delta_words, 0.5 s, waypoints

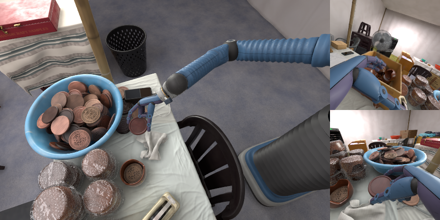R -125 695 320, -26 70 -67, -94 -4 33, 44, tips 20 11 148, 24 108 143, 6 31 68, -9 28 62. L 151 445 -151, -83 39 41, 47 5 88, 116, tips 15 27 139, 23 -111 142, 6 -111 142, -11 -111 137. Camera 785, -4 87 49, 100 4 0

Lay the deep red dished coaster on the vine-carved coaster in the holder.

R left 10 up 6 near 80 tipaway 7 ccw 33 tipleft 3 close 15t500504501i501496501m500500500r500500500 L right 0 tipaway 0
